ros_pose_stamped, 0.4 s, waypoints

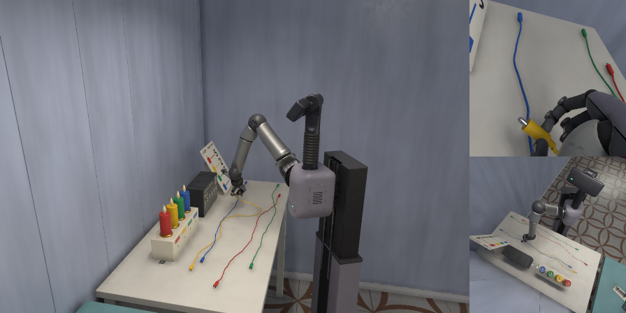R 286 -457 56, 35 -23 -91, -86 -47 -21, 2, tips 15 28 90, 18 48 92, 5 38 53, -9 35 48. Base. Camera 625 1319 881, -18 -93 -31, -98 19 -1
pose: {position: {x: 0.2856, y: -0.4567, z: 0.0564}, orientation: {x: 0.830, y: -0.516, z: 0.213, w: 0.005}}
gripper: {position: 0.0018}
thumb: {thumb_x: 0.0150, thumb_y: 0.0284, thumb_z: 0.0900}
index: {index_x: 0.0180, index_y: 0.0479, index_z: 0.0916}
middle: {middle_x: 0.0054, middle_y: 0.0378, middle_z: 0.0528}
ring: {ring_x: -0.0087, ring_y: 0.0351, ring_z: 0.0479}
base: {forward: 0.0000, left: 0.0000, turn_left: 0.000}

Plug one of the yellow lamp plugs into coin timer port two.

pose: {position: {x: 0.3639, y: -0.3724, z: 0.0503}, orientation: {x: 0.919, y: -0.302, z: 0.235, w: -0.096}}
gripper: {position: 0.0000}
thumb: {thumb_x: 0.0160, thumb_y: 0.0373, thumb_z: 0.0855}
index: {index_x: 0.0173, index_y: 0.0386, index_z: 0.0860}
middle: {middle_x: 0.0054, middle_y: 0.0373, middle_z: 0.0531}
ring: {ring_x: -0.0087, ring_y: 0.0360, ring_z: 0.0469}
base: {forward: -0.0001, left: 0.0000, turn_left: 0.000}
